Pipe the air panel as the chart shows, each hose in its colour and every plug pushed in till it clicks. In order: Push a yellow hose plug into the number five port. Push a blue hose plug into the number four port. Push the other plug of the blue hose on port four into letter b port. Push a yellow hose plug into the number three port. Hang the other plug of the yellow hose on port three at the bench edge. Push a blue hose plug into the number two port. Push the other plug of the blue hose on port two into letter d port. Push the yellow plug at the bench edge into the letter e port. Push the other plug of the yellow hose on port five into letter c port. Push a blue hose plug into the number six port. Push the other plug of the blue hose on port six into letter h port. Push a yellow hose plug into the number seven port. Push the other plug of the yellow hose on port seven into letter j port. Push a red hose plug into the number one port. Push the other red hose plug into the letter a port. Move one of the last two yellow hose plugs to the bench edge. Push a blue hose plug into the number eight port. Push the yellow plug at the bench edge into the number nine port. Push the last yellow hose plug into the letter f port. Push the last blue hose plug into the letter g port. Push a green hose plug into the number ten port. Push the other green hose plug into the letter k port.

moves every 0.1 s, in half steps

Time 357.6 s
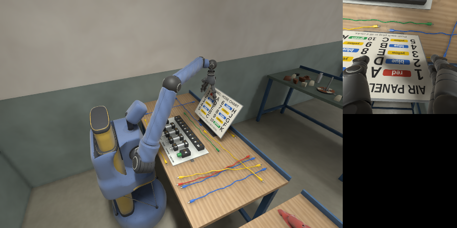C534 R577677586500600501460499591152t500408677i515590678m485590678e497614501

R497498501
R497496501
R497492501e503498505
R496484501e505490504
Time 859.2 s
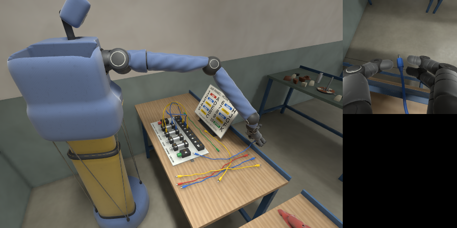C534 R663741505544583534553506415030t500473659i515526660m485526660e559588516

R490512498
hold
hold
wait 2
Rt500504500i500496500m500496500
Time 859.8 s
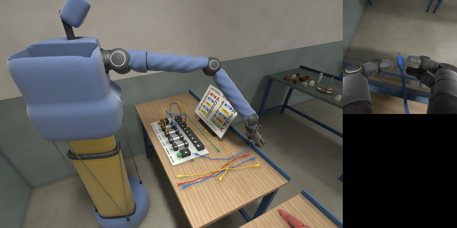C534 R663742505544583534553506415030t500473659i515526660m485526660e559590515

Rt500505500i500495500m500495500
Ri500495500m500495500
Rt500503500i500495500m500495500
Rt500502500i500495500m500495500
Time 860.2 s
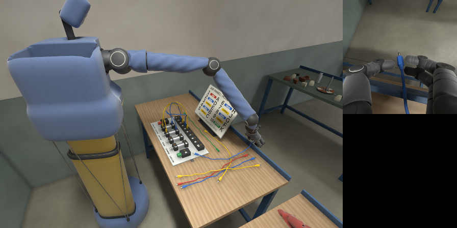C534 R663742505544583534553506415020t500478659i515520660m485520660e559590515

Rt500503500i500495500m500495500
Rt500503500i500495500m500495500
Rt500504500i500495500m500495500
Rt500504500
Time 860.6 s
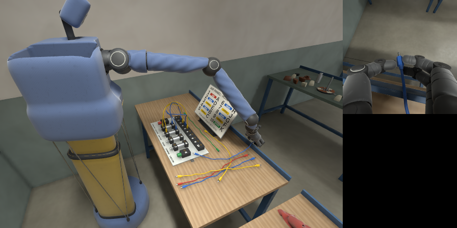C534 R663742505544583534553506415010t500482659i515514660m485514660e559590515

Rt500504500
Rt500503498i500497499m500497499
Rt500509493i500491495m500491495
Rt500515490i500486492m500486492
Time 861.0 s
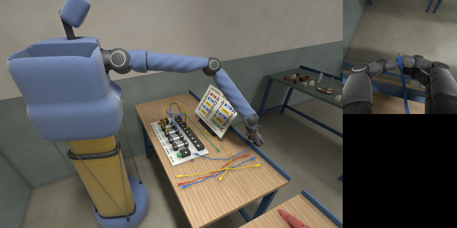C534 R663742505544583534553506415003t500485657i515511660m485511659e559590515

Rt500513493i500488494m500489495
Rt500508497i500493498m500493498
Rt500502500i500499501m500497500
Rt500501501i500500502m500498501
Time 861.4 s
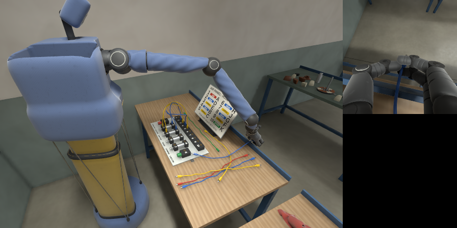C534 R663742505544583534553506415000t500492655i515503656m485505657e559590515

Rt500499502i500501502m500499501
Rt500498502i500502502m500500501
hold
Ri500501501
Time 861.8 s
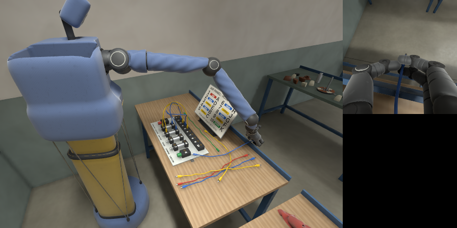C534 R663742505544583534553506415000t500491657i515504658m485506659e559590515

Rt500496502i500508502m500508501
Rm500509501
Ri500507501m500508501
Ri500505501m500504500
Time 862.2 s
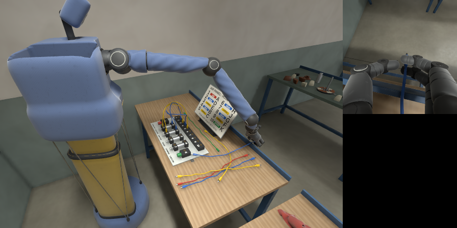C534 R663742505544583534553506415003t500487659i515511660m485514661e559590515

hold
Rt500491500i500511500m500509499
Rt500486501i500518500m500516499
Ri500518499m500516498
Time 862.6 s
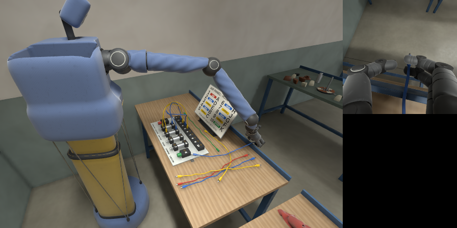C534 R663742505544583534553506415021t500479659i515521660m485523660e559590515

Rt500494499i500513499m500511498
Rt500498499i500507500m500505499
Rm500501500
Ri500500501m500498500
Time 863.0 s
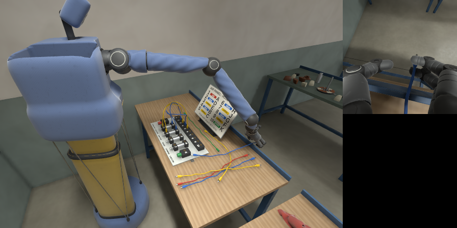C534 R663742505544583534553506415038t500473658i515534659m485534659e559590515

Ri500497501m500496500
Ri500496501m500495500
Ri500495500m500494500
Ri500495500m500495500
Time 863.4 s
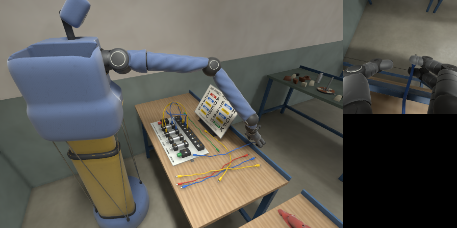C534 R663742505544583534553506415034t500473658i515530660m485529659e559590515

Rm500495500
Ri500497501m500496501
Ri500498501
hold
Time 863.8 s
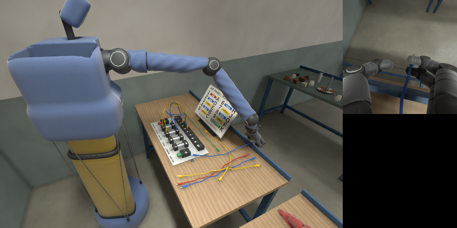C534 R663742505544583534553506415030t500473659i515526660m485525660e559590515

Ri500499500
hold
hold
Rm500501500
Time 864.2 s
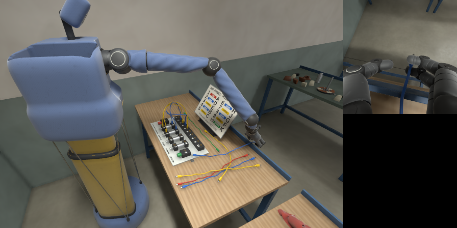C534 R663742505544583534553506415029t500473659i515525660m485524661e559590515

Rm500501499
hold
Ri500501499
Rm500501500
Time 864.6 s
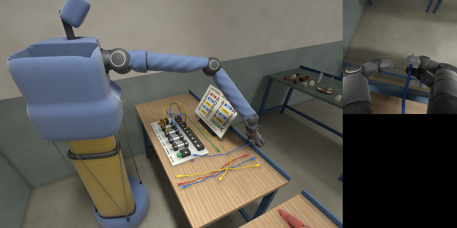C534 R663742505544583534553506415029t500473659i515525660m485525660e559590515

Ri500501500
hold
Rm500490504
Rm500503506
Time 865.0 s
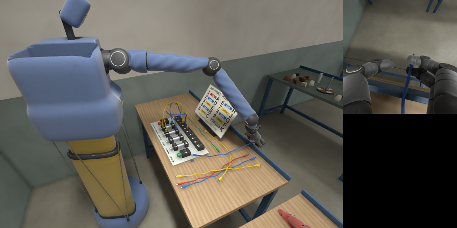C534 R663742505544583534553506415030t500473658i515526660m485524661e559590515

Rm500506506
Rm500511506
Rm500509505
Rm500508505
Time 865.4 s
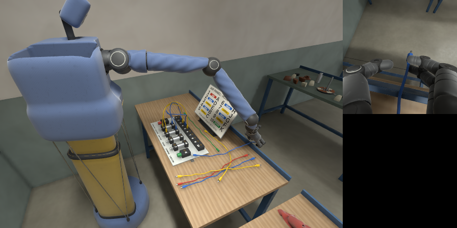C534 R663742505544583534553506415033t500473659i515526660m485531669e559590515

Rm500508505
Rm500507504
Rm500507504
Rm500508504
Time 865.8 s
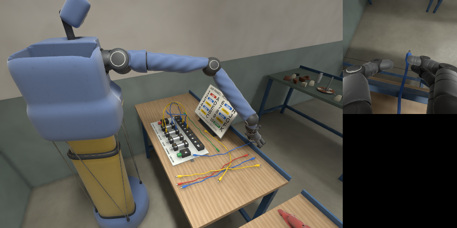C534 R663742505544583534553506415038t500473658i515526660m485542675e559590515

hold
hold
hold
hold
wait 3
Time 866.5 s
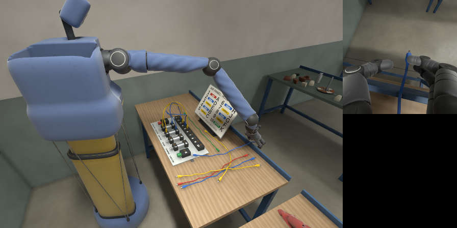C534 R663742505544583534553506415041t500473659i515526660m485548678e559590515

R501494494m500496496
R505492489m500488484
R510488487m500487483
R513484491m500489488
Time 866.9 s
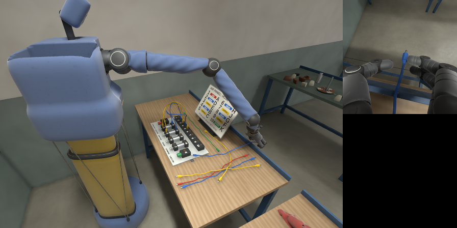C534 R664741504544584534553506415035t500473658i515526660m485536665e558591514

R513478495m500490495
R508476502t500502499i500498499m500502502
R505478504t500500501i500500501m500497499
R501484503t500501499i500498499m500497498
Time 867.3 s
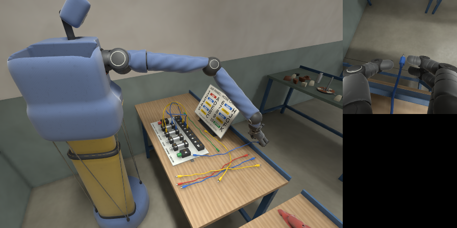C534 R667737503544583534553506415032t500474658i515525660m485530661e559589515

Rt500505498i500495498m500492496
Rt500499500i500500499m500499500
R497496501i500502501m500499501
hold
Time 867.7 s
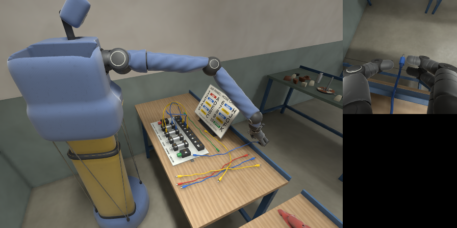C534 R667737503544583534553506415029t500474658i515524659m485526660e559589515

hold
hold
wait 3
R504500502496508500500
R512502503491516500500
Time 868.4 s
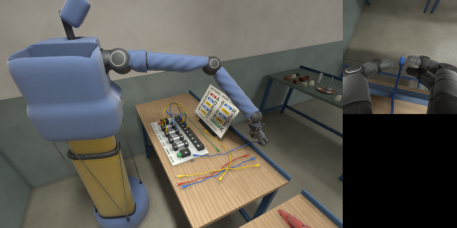C534 R668738504545584531550505414030t500473658i515525660m485526660e559588516

R514502507485532499500
R512502508480542500500
R508500511481538498500
R508500506486526498500
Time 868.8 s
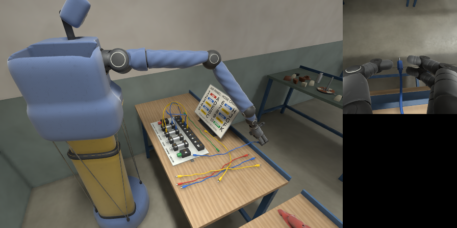C534 R671739504550586510528495404030t500473658i515525660m485526660e559581521

R506498501492514498500
R503498499
hold
hold
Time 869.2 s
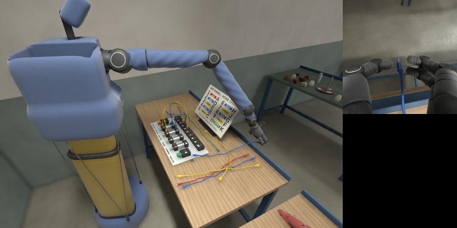C534 R672739504551586506524493403030t500473658i515525660m485526660e559580522

hold
hold
hold
R488512497499502502500
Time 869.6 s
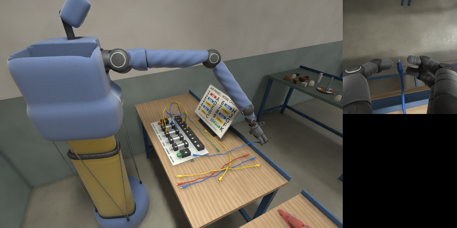C534 R672739505551586506524492403030t500473658i515525660m485526660e559580523

R481528493
R482530491499502502500
R487520494
R492508498
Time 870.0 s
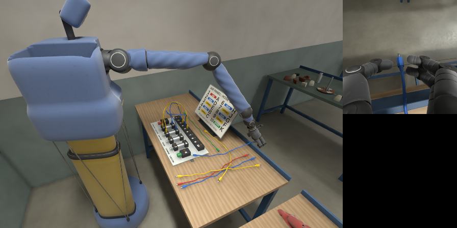C534 R669745503549587505523492403030t500473658i515525660m485526660e559583521

R494502499
hold
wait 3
R497496496
hold
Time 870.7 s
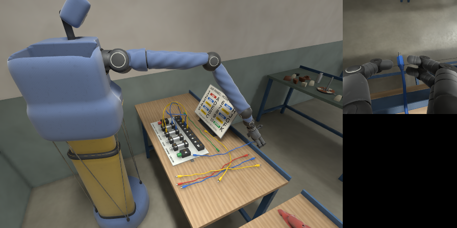C534 R669746503550587505523492403030t500473658i515525660m485526660e559583521

hold
hold
R497496501t500506500i500495500m500495500
hold
Ri500495500m500495500
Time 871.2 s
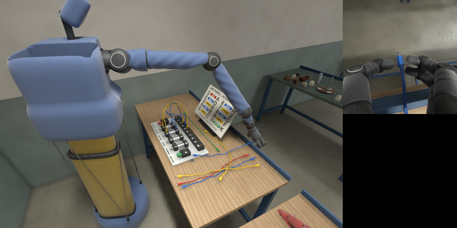C534 R668745503550587505523492403023t500477658i515522660m485523660e559583521

Rt500503500i500495500m500495500
R498496499i500495500m500495500
Rt500503500i500495500m500495500
Rt500503500i500495500m500495500
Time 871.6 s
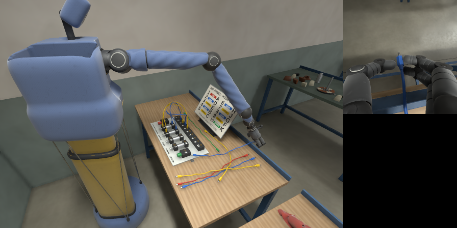C534 R669745503550587505523492403014t500480659i515516660m485517660e559583521

Rt500504500i500496500m500495500
Rt500504500
Rt500501500i500499500
Rt500506496i500493496m500495497
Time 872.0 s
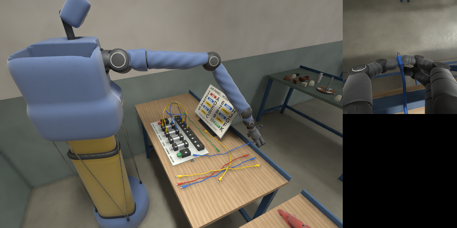C534 R669745503550587505523492403007t500483659i515514661m485512660e559583521

Rt500513491i500487493m500490494
Rt500515490i500486491m500489493
Rt500512492i500486492m500494497
Rt500512494i500486494m500497500
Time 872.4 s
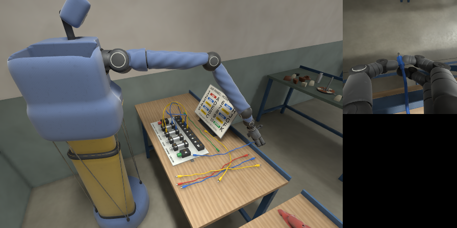C534 R669745503550587505523492403001t500485658i515515661m485503654e559583521

Rt500509495i500487495m500500502
Rt500507496i500489495m500502502
Rt500506497i500490496m500502502
Rt500504498i500491497m500503502
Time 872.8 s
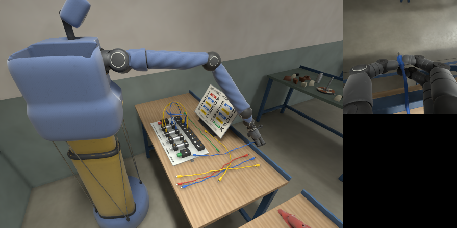C534 R669745503550587505523492403001t500486658i515515662m485504657e559583521

Rt500503498i500492497m500503502
Rt500503499m500503502
Rt500502499
Ri500494498m500502501
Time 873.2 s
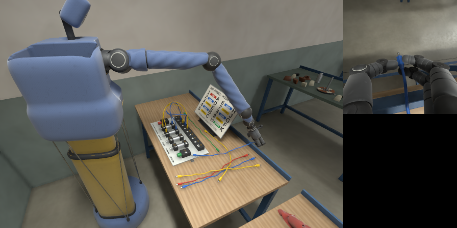C534 R669745503550587505523492403003t500485659i515514662m485507659e559583521

Ri500495498
Rt500502499
hold
hold
R500480500i500496498m500501500
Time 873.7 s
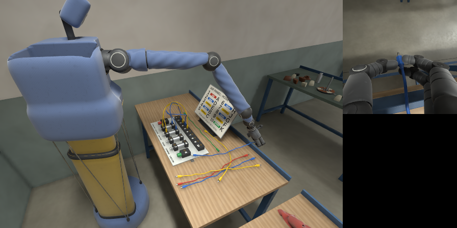C534 R668745503550587505523492403004t500485659i515514662m485508659e559583521

R500460500499500502500
R499434502500502504500
R496416500501502507500
R486396496502504510500
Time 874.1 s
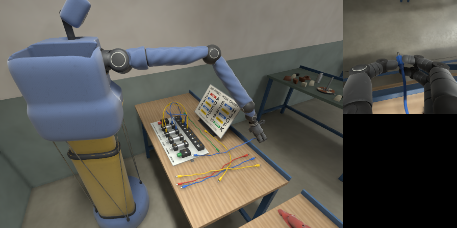C534 R668732503547588504522493403004t500485659i515514662m485509659e558574525

R476386491503506512500
R464382487502506514500t500501499
R452388480503508517500
R441396475502508519500
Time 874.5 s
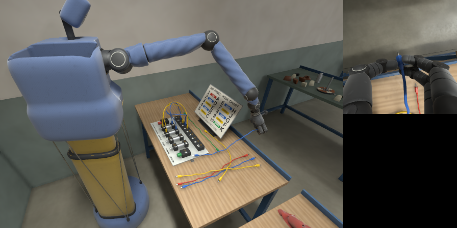C534 R660709500539592504517497402004t500484659i515513662m485509659e555555534

R432404470501508521500t500502499
R425410467501508521500
R420418464503510521500
R412426461502510523500
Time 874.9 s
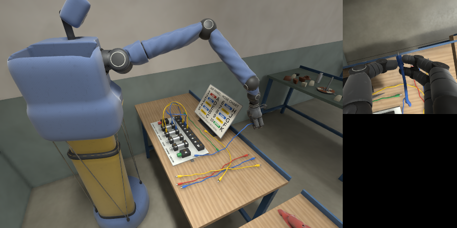C534 R646694495528596503512500401004t500484659i515513662m485509659e550540541

R407434458502510523500
R402444460501510522500
R397452465500510524500
R391460473500510524500
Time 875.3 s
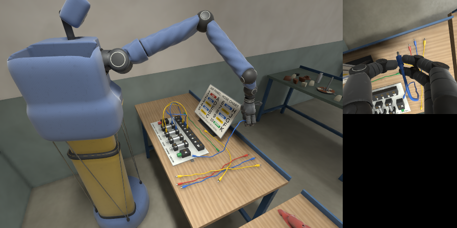C534 R624681486512599502504501400004t500484659i515513662m485509659e546530544

R388468480500512524500
R387478496499512526500
R386486513499512526500
R388498531499512526500
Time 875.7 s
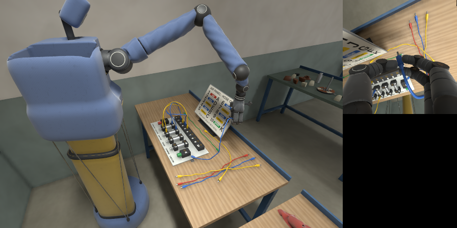C534 R600677487497600501495501400004t500484659i515513662m485509659e542522548

R392506542497512525500
R396518553497510525500
R402524558498510523500
R407532562498510523500
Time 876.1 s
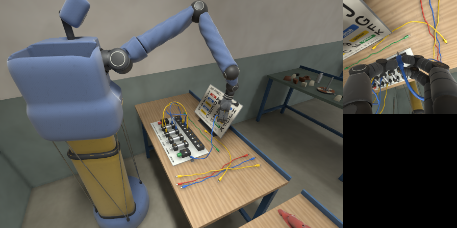C534 R579681498482598500488498401004t500484659i515513662m485509659e538518554

R408538563496510522500e500514518
R411544562496510522500e503520517
R413548563495510520500
R414552561496510518500
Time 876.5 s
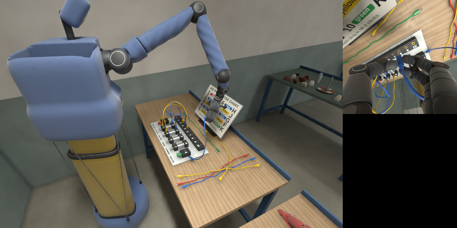C534 R561691512468595499482493402004t500484659i515513662m485509659e536519559

R416554560496508518500
R418560557496508518500
R421564556497508516500
R424572553498506514500
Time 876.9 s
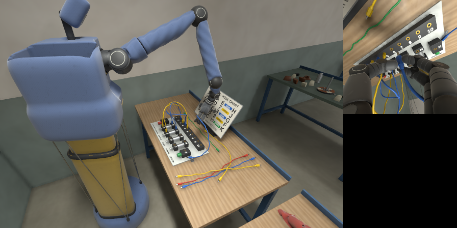C534 R546703523458591499477488403004t500484659i515513662m485509659e539524559

R431576549497506512500e530562488
R445574538496504509500e531564486
R461566526497504505500e529562481
R476552513
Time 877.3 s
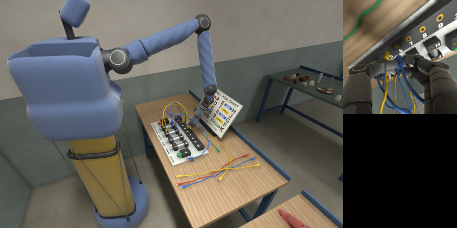C534 R535718532451587498475484404004t500484659i515513662m485509659e544535556

R488536503
R496516500500500500500
R496504498
hold
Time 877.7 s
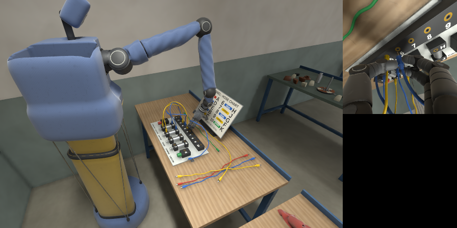C534 R533724532450587498475483405004t500484659i515513662m485509659e546540554

hold
hold
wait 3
R498508499492500516500
R500518500486500531500
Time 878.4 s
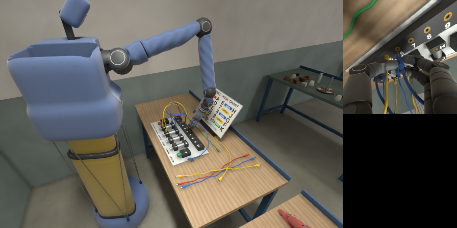C534 R533724532447585496476481405004t500484659i515513662m485509659e547541554

R502514501487500527500
R501504498
hold
hold
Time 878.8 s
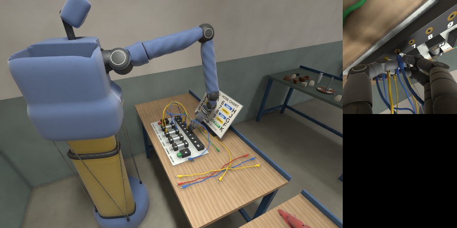C534 R533726532437577492479473406004t500484659i515513662m485509659e549547551

hold
hold
hold
hold
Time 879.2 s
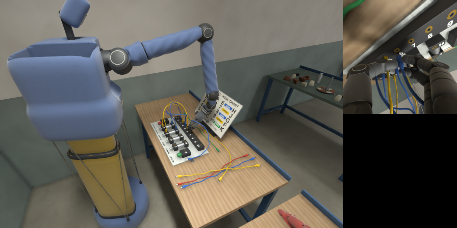C534 R533726532437578492479473406004t500484659i515513662m485509659e549547551

R499498497
hold
hold
hold
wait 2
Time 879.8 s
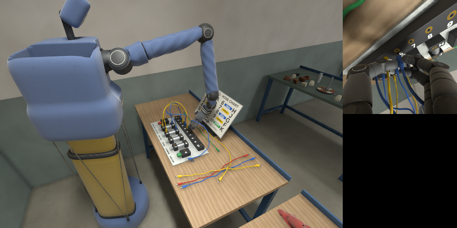C534 R533726532437578492479473406004t500484659i515513662m485509659e549547551

R495502497500500491500
R493506497499500484500
R490504498
R492504498
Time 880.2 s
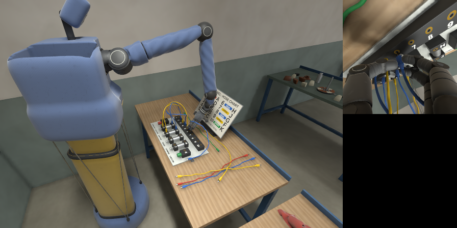C534 R532728532443582491477474406004t500484659i515513662m485509659e548546553

R494504499501500498500
R494504499
R496504498
R499504497
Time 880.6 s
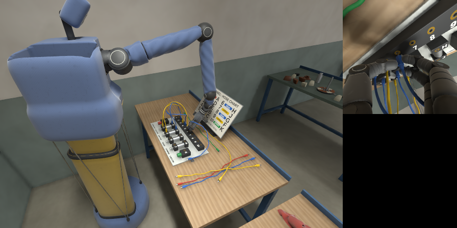C534 R532729532443582492476474406005t500484659i515513662m485509659e549546552

hold
hold
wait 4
Rt500504498i500494497m500499500
R496498498t500508496i500491496m500496498
